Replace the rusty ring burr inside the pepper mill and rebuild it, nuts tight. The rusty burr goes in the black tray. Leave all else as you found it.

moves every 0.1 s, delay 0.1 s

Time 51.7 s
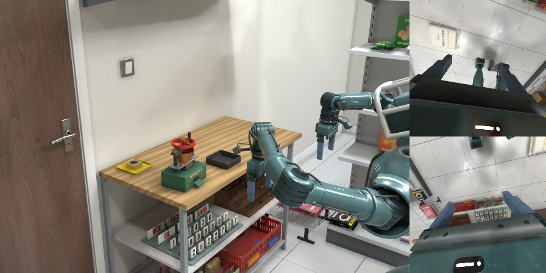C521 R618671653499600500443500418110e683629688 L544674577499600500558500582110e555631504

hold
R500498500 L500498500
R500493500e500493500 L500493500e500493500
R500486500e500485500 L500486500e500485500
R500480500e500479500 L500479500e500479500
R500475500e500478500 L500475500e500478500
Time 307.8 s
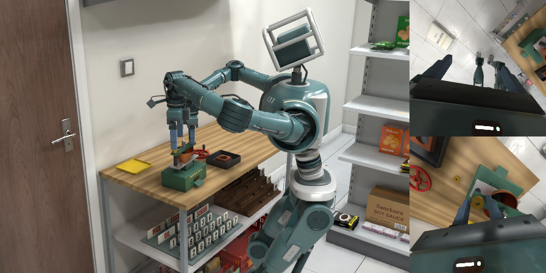C521 R482681713500600500522500402038e533612767 L474639604500600500512500599110e519596545

R500500500
hold
R500500500500501500463
R500500500500502500500
R500500500500507500500
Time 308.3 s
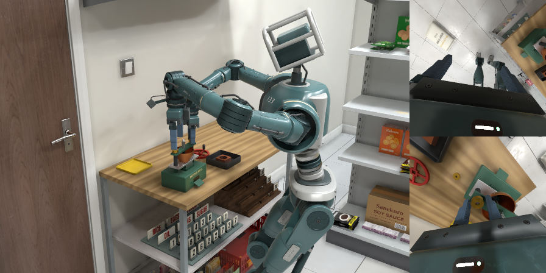C521 R482681713500600500526500404030e533611766 L474639604500600500512500599110e519596545

R500500500500525500500
R500500500500545500500
R500500500500555500500
R500500500500557500500e500495499
R500500500500557500500
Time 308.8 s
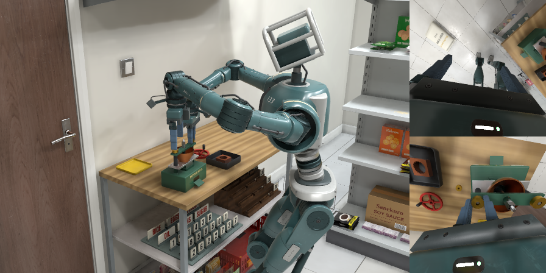C521 R482681713500600500462500408027e533611766 L474639604500600500512500599110e519596545

R500500500500557500500
R500500500500557500500
R500500500500558500500
R500500500500558500500e499495498
R500500500500558500500
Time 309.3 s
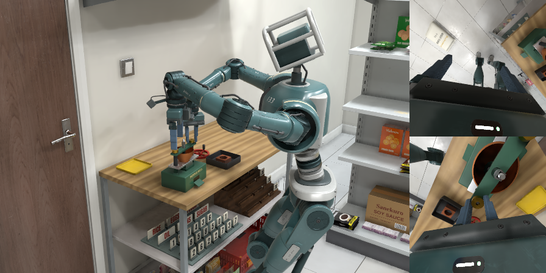C521 R482681713500600499401500486027e533610766 L474639604500600500512500599110e519596545

R500500500500557500500
R500500500500557500500e500496499
R500500500501558500500
R500500500501558500500
R500500500500557500500e500494498
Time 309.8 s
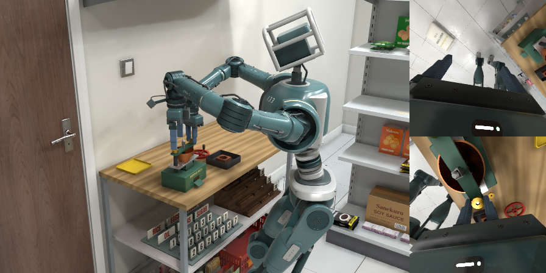C521 R482681713500600499438500578027e533607765 L474639604500600500512500599110e519596545

R500500500500557500500
R500500500501557500500
R500500500501557500500
R500500500501558500500e500494498
R500500500501558500500
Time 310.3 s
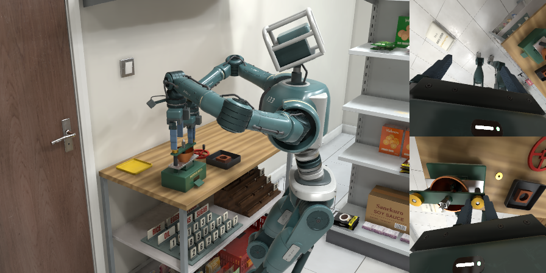C521 R482681713500600499536501593027e533605765 L474639604500600500512500599110e519596545

R500500500501557500500
R500500500501557500500e499493497
R500500500500557500500
R500500500500558500500
R500500500500557500500e499493496
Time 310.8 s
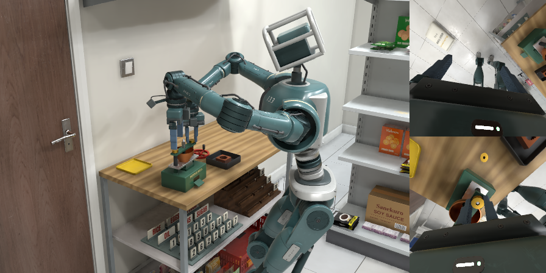C521 R482681713500600499599500517027e532602763 L474639604500600500512500599110e519596545

R500500500500553500500
R500500500500534500500
R500500500500514500500
hold
hold
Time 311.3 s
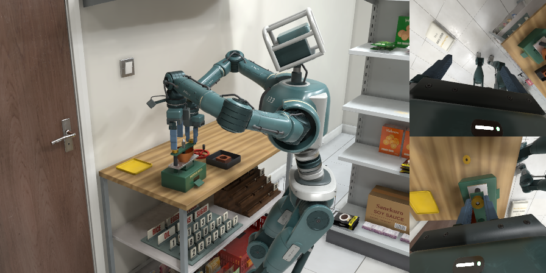C521 R482681713500600499590500456027e532600762 L474639604500600500512500599110e519596545

R500500500500498500510
R500500500500493500500
R500500500500475500500
R500500500500456500500
R500500500500447500500
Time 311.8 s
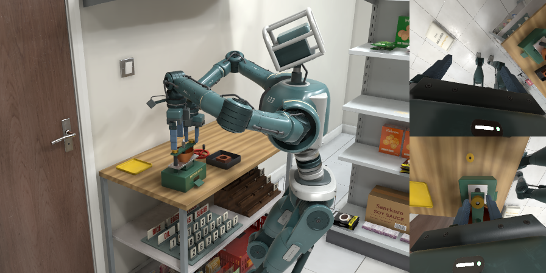C521 R482681713500600499598500479037e532601763 L474639604500600500512500599110e519596545

R500500500500445500500e500503501
R500500500500445500500
R500500500500445500500
R500500500500445500500
R500500500500445500500
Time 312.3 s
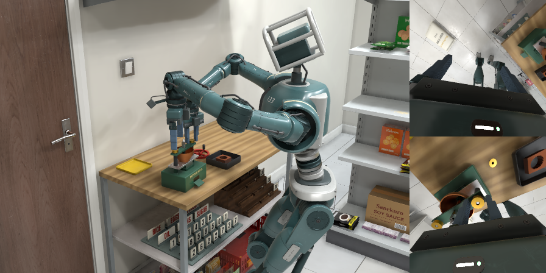C521 R482681713500600499570501571037e533603764 L474639604500600500512500599110e519596545

R500500500500445500500e500503501
R500501500500445500500
R500500500500445500500
R500500500500445500500
R500500500500445500500e500503501
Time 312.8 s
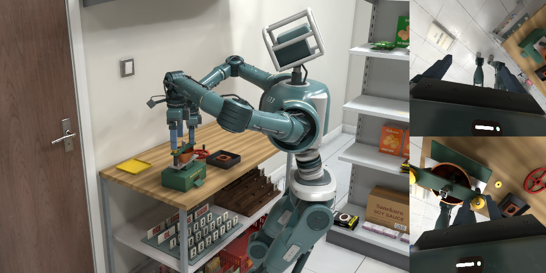C521 R482681713500600500478500598037e533606765 L474639604500600500512500599110e519596545

R500500500500445500500
R500500500500445500500
R500500500500445500500
R500500500500445500500e500501500
R500500500500444500500
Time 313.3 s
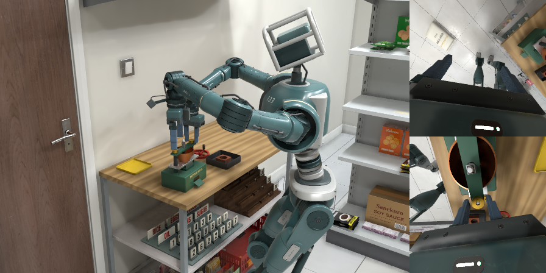C521 R482681713499600500406500535037e533609766 L474639604500600500512500599110e519596545

R500500500500445500500
R500500500500445499500
R500500500500445499500e500503501
R500500500500444500500
R500501500500444500500
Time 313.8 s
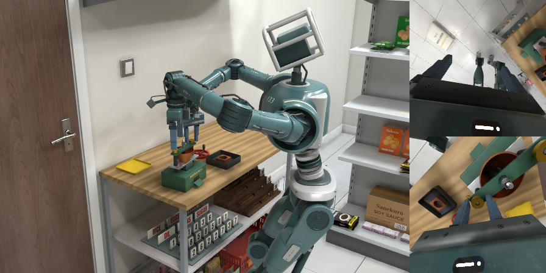C521 R482681713500600500420500439037e533610766 L474639604500600500512500599110e519596545

R500501500500445500500e500501500
R500500500500446500500
R500499500500449500500
R500500500500467500500
R500500500500487500500
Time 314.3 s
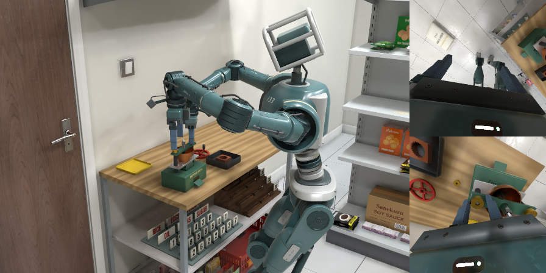C521 R482681713499600500503500400037e533611766 L474639604500600500512500599110e519596545

hold
hold
R500500500500502500463
R500500500500507500500
R500500500500525500500
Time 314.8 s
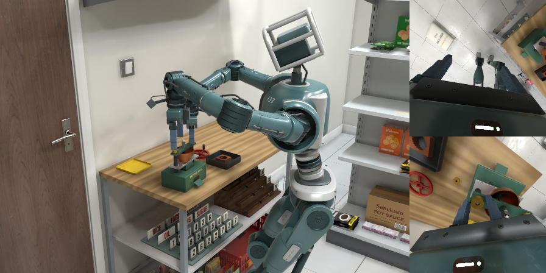C521 R483681713500600500506500400032e533612767 L474639604500600500512500599110e519596545

R500500500500544500500e499495498
R500500500500553500500
R500500500500555500500
R500500500500555500500
R500500500500555500500e500496499
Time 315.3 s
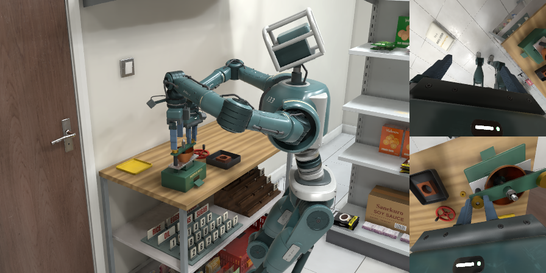C521 R482681713500600500431500428026e533610766 L474639604500600500512500599110e519596545

R500500500500555500500
R500500500500556500500
R500500500500556500500e500496499
R500500500500555500500
R500500500500555500500
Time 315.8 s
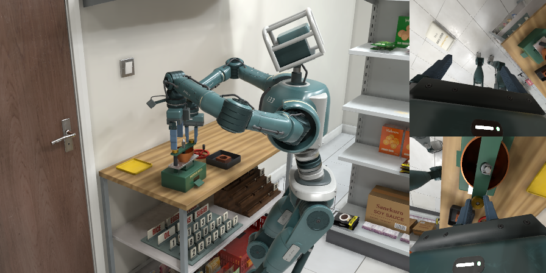C521 R482681713500600499402500519026e533609766 L474639604500600500512500599110e519596545

R500500500500555500500
R500500500500555500500e500495499
R500500500500555500500
R500500500501555500500
R500500500501555500500e500493498
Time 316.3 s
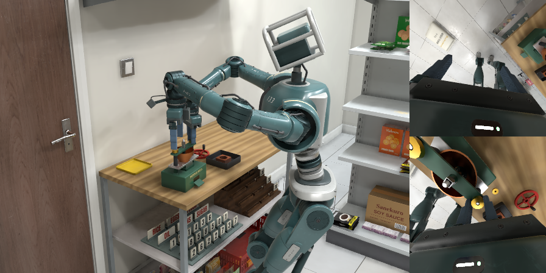C521 R482681713500600499463501593026e533607765 L474639604500600500512500599110e519596545

R500500500500555500500
R500500500500555500500
R500500500500555500500
R500500500500555500500e500494498
R500500500501555500500
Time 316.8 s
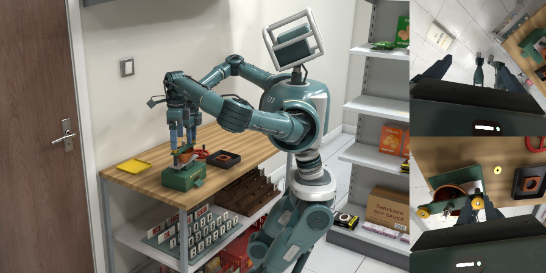C521 R482681713500600499558501581026e532605764 L474639604500600500512500599110e519596545

R500500500501555500500
R500500500500556500500
R500500500500555500500e500493497
R500500500500555500500
R500500500500552500500
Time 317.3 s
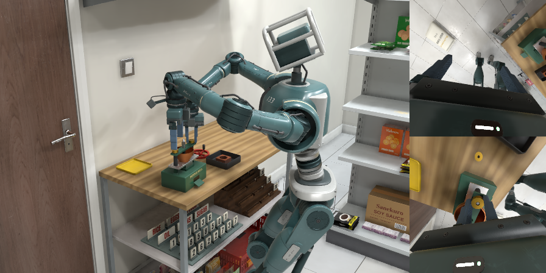C521 R482681713500600499600500495026e532602763 L474639604500600500512500599110e519596545

R500500500500533500500
R500500500500513500500
hold
hold
R500500500500498500511
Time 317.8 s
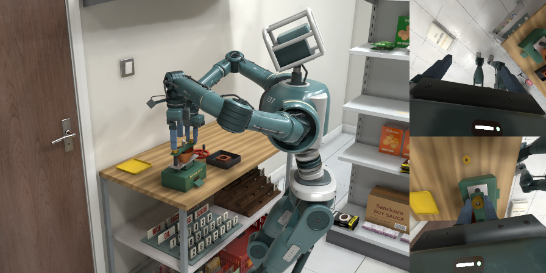C521 R483681713500600499590500456026e532601762 L474639604500600500512500599110e519596545

R500500500500493500500
R500500500500475500500
R500500500500456500500
R500501500500447500500e500503502
R500500500500445500500
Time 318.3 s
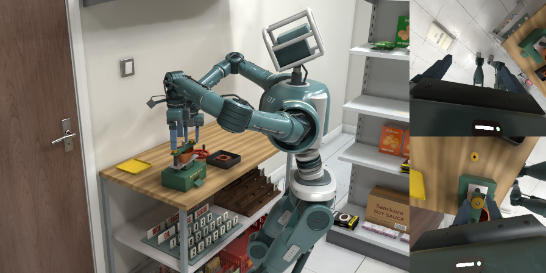C521 R482681713500600499600500499037e532602763 L474639604500600500512500599110e519596545

R500500500500445500500
R500500500500445500500
R500500500500445500500
R500500500500445500500e500503501
R500500500500445500500
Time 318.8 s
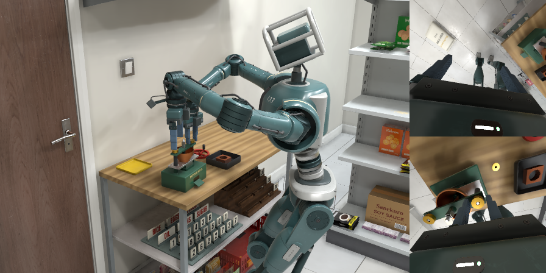C521 R482681713500600500555500583037e532605764 L474639604500600500512500599110e519596545

R500500500500445500500
R500501500500445500500
R500500500500445500500e501501501
R500500500500445500500
R500499499500445500500
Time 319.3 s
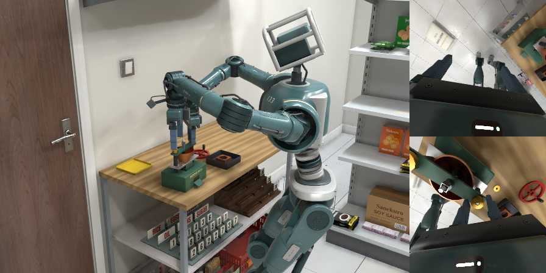C521 R482681713500600500459500591037e533607765 L474639604500600500511500599110e519596545

R500500500500445500500
R500500500500445500500
R500501500500445499500e500503501
R500501500500445499500
R500500500500445500500
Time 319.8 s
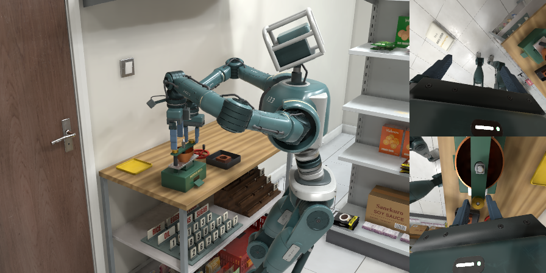C521 R482681713500600500401500515037e533609766 L474639604500600500512500599110e519596545

R500500500500445500500e501501501
R500500500500445500500
R500500500500445500500
R500500500500445500500
R500500500500448499500
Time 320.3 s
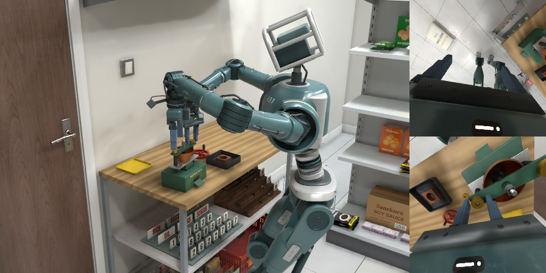C521 R482681713499600500433499425037e533610766 L474639604500600500512500599110e519596545

R500500500500467500500e500499500
R500500500500488500500
hold
hold
R500500500500502500463
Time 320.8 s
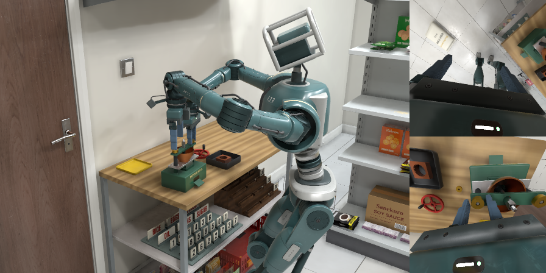C521 R483681713500600500468500405037e533611766 L474639604500600500512500599110e519596545

R500500500500507500500
R500500500500524500500
R500500500500542500500
R500500500500552500500
R500500500500554500500e500495499
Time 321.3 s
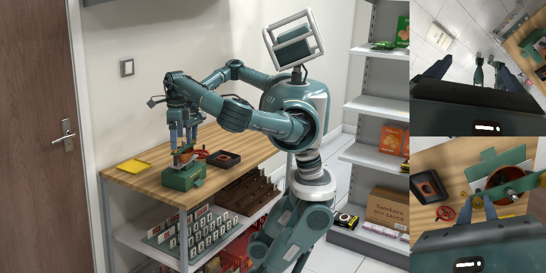C521 R483681713500600500432500427027e533611766 L474639604500600500512500599110e519596545

R500499500500554500500
R500499500500554500500
R500499500500554500500
R500499500500554500500e500496499
R500499500500554500500
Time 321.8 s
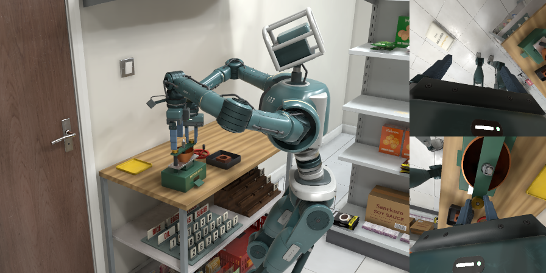C521 R482681713500600499401500516027e533610766 L474639604500600500512500599110e519596545

R500499500501554500500
R500499500501554500500e500493498
R501499500500554500500
R501499500500554501500
R501499500501554501500
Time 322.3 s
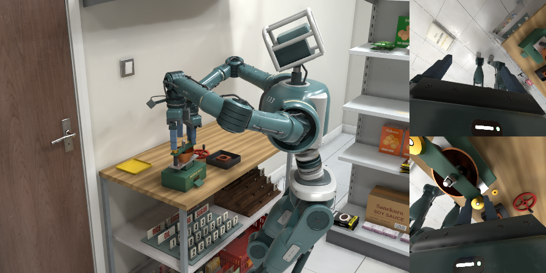C521 R482681713500600499459501591027e532607765 L474639604500600500511500599110e519596545

R501499500501554500500e499493497
R500499500500554500500
R500499500500554500500
R500499500500555500500
R500499500500556500500e500494498
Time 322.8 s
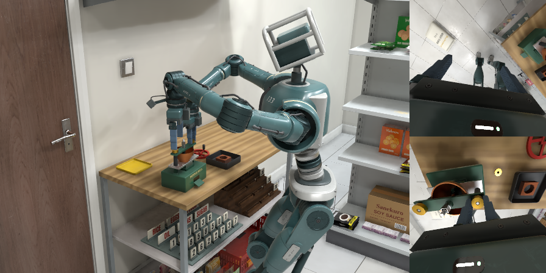C521 R483681713500600500550500586026e532605764 L474639604500600500512500599110e519596545

R500499500500557500500
R500499501500557500500
R500500501500552500500
R500500500500533500500
hold
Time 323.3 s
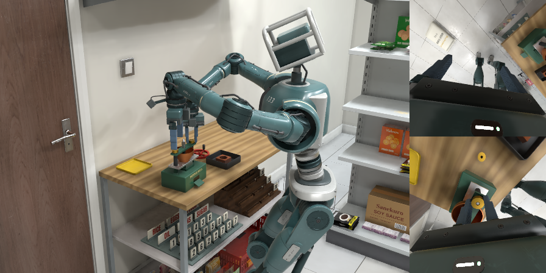C521 R482681713500600499599500510027e532603764 L474639604500600500512500599110e519596545

R500500500500504500500
hold
hold
R500500500500501500524
hold
hold
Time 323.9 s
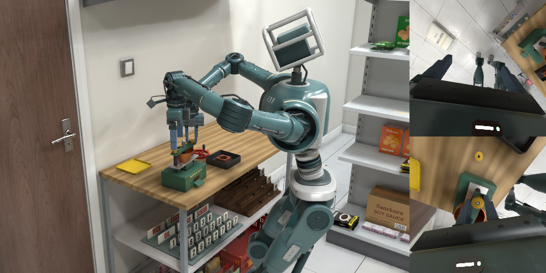C521 R482681713500600499600500505033e532603764 L474639604500600500512500599110e519596545

hold
hold
hold
R500498501
R500489502500498500500e503492500
R501480505500495500500
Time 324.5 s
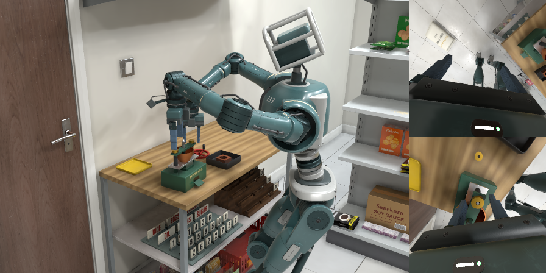C521 R482681713500600499600500505051e533603764 L474639604500600500512500599110e519596545

R502483517501487500500
R504494531500478500500
R505507544500470499500
R506516552500464499500
R507522554500461500500
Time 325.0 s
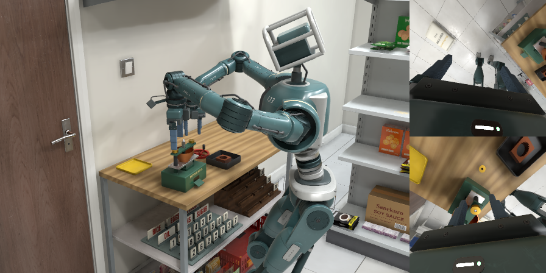C521 R484676725500600499594500534051e540603770 L474639604500600500512500599110e519596545

R507526553500461500500
R507529552501461500500
R506531551501461500500
R506533549500462500500
R506535547500462500500
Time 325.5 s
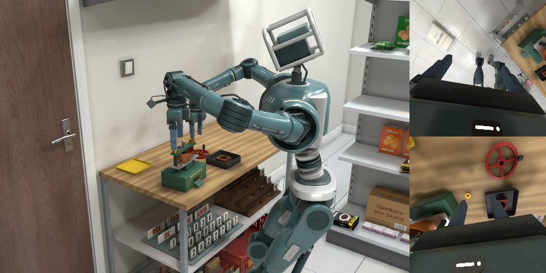C521 R487690753500600500550500587051e553613780 L474639604500600500512500599110e519596545

R505538544500462500500
R505541540500463500500
R504541530500469500500
R503537519500475500500
R501522508500485501500
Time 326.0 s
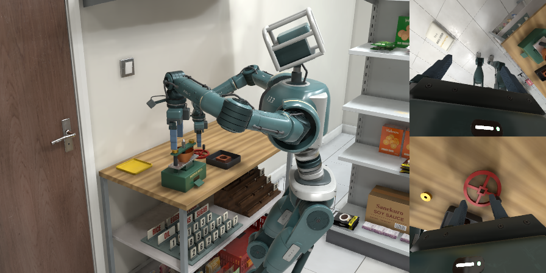C521 R489711774500600499488501599051e555622781 L474639604500600500512500599110e519596545

R500507502
hold
R500500500
hold
R499504500
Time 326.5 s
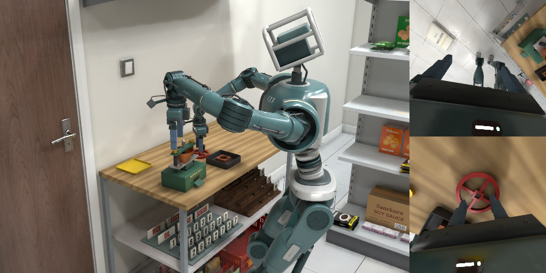C521 R490716777499600499475501597051e555624781 L474639604500600500512500599110e519596545

R499509499
R500512499
R500513500
R500513500
R500511500
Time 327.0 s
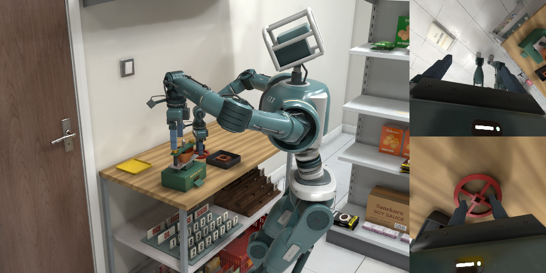C521 R489722777500600499476501597051e553626780 L474639604500600500512500599110e519596545

R500506500
hold
hold
R500500500500500499460
R500500500500500499460
R500500500500500500460
